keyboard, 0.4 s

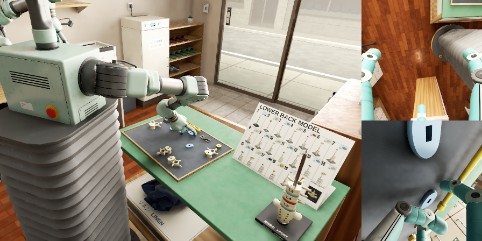R 65 764 1200, 52 81 28, 71 -59 38, 60, tips 0 28 102, 38 21 147, -38 21 147. L -580 324 1208, 0 100 0, 94 0 -34, 142, tips 0 82 147, 71 -41 147, -71 -41 147. Base. Camera 778, 2 49 87, 100 -3 0

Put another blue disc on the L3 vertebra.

R> d2 f1
